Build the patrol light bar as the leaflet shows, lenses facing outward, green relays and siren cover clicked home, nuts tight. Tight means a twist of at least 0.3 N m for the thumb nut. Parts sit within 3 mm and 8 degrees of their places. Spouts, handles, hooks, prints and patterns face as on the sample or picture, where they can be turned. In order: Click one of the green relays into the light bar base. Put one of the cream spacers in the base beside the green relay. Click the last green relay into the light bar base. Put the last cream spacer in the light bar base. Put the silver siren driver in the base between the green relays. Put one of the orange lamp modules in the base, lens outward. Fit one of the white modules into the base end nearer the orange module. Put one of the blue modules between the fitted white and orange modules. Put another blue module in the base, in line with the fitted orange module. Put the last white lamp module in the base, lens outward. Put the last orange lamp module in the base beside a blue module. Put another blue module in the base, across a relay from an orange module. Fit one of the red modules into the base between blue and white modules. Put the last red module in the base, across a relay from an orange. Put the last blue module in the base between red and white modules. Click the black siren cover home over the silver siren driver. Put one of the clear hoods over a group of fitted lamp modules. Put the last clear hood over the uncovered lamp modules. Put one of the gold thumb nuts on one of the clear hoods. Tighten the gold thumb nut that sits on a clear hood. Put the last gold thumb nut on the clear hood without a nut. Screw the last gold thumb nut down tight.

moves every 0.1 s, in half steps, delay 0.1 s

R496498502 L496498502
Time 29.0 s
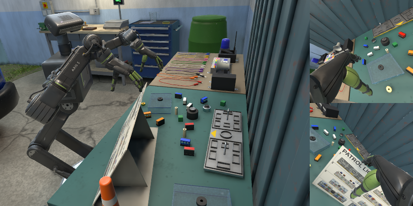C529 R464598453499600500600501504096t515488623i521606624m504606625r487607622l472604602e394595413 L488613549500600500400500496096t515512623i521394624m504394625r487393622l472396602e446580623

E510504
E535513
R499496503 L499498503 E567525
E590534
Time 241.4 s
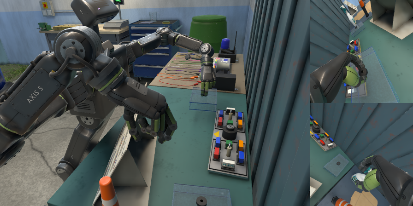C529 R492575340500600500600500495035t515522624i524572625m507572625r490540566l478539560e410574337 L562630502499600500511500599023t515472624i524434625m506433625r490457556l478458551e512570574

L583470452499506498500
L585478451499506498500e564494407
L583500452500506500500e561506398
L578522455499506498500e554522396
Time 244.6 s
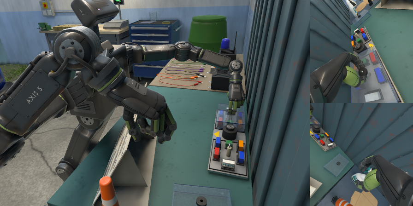C529 R492575340500600500600500495035t515522624i524572625m507572625r490540566l478539560e410574337 L589651486500600502517498599023t515472624i524434625m506433625r490457556l478458551e532584540

hold
R499498503
hold
Lt500488497i499505499m500507498
Lt500499500i500501500m500501500
L498496501t500502500i500498500m500498500
L499492503t500503500i500496500m500496500
L499484503t500509500i500490500m500491500r500501502l500501501
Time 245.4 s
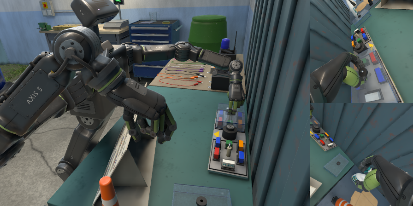C529 R492575340500600500600500495035t515522624i524572625m507572625r490540566l478539560e410574337 L589650486500600502517498599028t515475624i524432625m506431625r490457556l478458551e532584540

L497472503t500509500i500491500m500491500r500502504l500501503
L496468501m500495500r500503505l501502504e502478499
L496472501t500503500r500501506l501501505
L498480501l500501503
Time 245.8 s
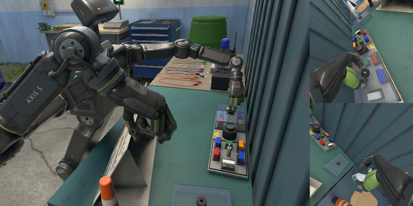C529 R492575340500600500600500495035t515522624i524572625m507572625r490540566l478539560e410573337 L589644486500600502517498599045t515484624i524423625m506423625r490460561l479461555e531580541

L499492503r500500502l500500502
Lr500500502l500500502
Lr500500502
hold
R499502504500504500500t500494500i500506500m500506500 L496490508r500500502l500500502
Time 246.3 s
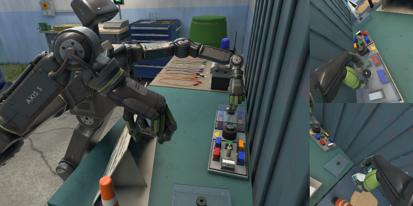C529 R492575340500600500600500495035t515522624i524572625m507572625r490540566l478539560e410573337 L589643486500600502516498599046t515484624i524423625m506423625r490459565l478461558e531580541

R507514508500514500500 L493476517
R514530512500528500500 L489458531500498500500l501500501
R521544518499542498500 L483438545
R526554523500552500500 L480422555498496501500
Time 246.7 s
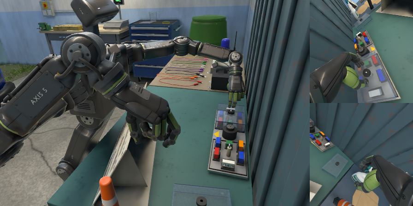C529 R495580341500600500598500479046t515516624i524577625m507578625r490540566l478539560e409574337 L588637491500600502516498599046t515484624i524423625m506423625r490459566l479461560e529576549

R530560522500556500500 L479416559498496501500e476462548
R533564523500558500500 L479416559500496500500e471460545
R533564523499560498500 L478416560500496500500e470466543
R533562523499560498500 L478414560e472468537
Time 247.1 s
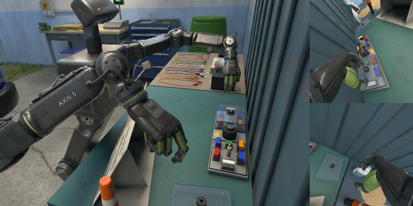C529 R502594346499600500580500441047t515516624i524577625m507578625r490540566l478539560e417575336 L584619503500600501512499599046t515484624i524423625m506423625r490459566l479461560e522567560

R530564522502560499500 L479414559501496502500
R530564522502560499500 L479414559
R532564521500560500500 L478414560498496501500
R532564521500560500500e589504515 L477414558498496501500
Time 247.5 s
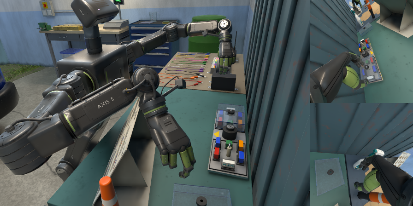C529 R509609351500600501546501411047t515516624i524578625m507578625r490540566l478539560e434576337 L580600516500600501510499600046t515484624i524423625m506423625r490459566l479461560e516562567

R530564522500558500500e587504520 L479416557500496500500
R530562522499558498500e581496524 L480420555
R530564522499560498500e581486530 L480428549500498500500
R532564519500560500500e581482536 L483442537
